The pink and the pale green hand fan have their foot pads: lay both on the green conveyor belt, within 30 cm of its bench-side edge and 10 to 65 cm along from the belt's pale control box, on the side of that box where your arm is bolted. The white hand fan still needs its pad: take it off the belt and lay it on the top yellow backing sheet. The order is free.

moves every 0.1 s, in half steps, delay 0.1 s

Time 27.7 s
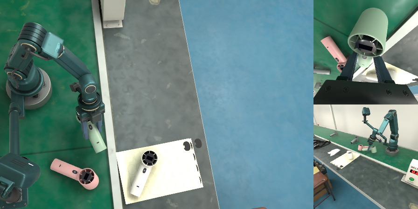C570 R486805325504593464586515548038

R472550495
R489536500
R496524502502500499531
hold
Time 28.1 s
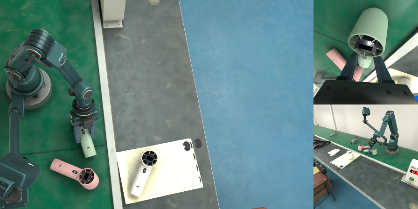C570 R481812324500593463590516540043

hold
R501502502500500500500
hold
hold
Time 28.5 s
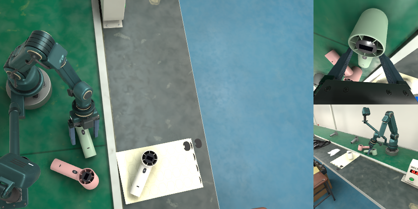C570 R481813324500593463590516540069

hold
R501488502
R501472502
R501442508
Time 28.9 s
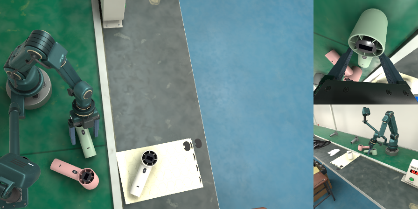C570 R481813324500593463590516540069

R499418513500500500511
R499398522500500500500
R498388527
R498392527
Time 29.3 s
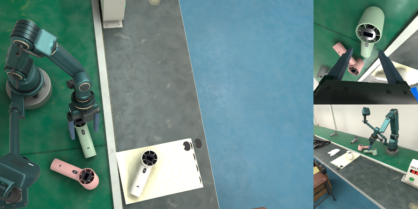C570 R481799326501593462590516540069

R499406522
R498430516
R498452510
R498472505
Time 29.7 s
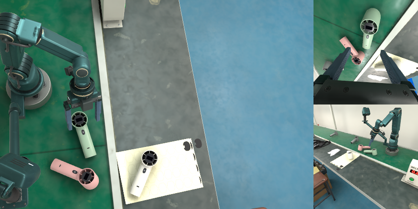C570 R481783330501593463590515540080

hold
hold
hold
hold
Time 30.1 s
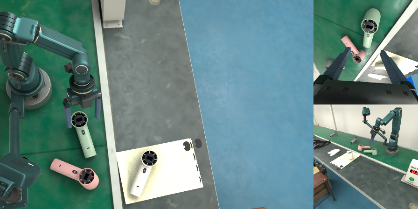C570 R480782330500593463590516540080

hold
hold
hold
hold
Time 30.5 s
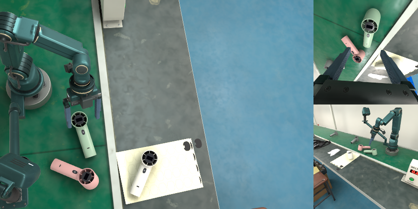C570 R480782330500593463590516540080

hold
hold
hold
hold
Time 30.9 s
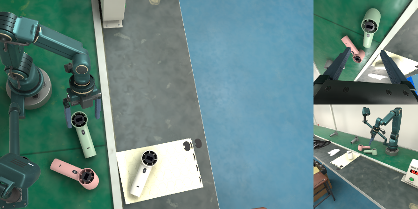C570 R480782330500593463590516540080

done
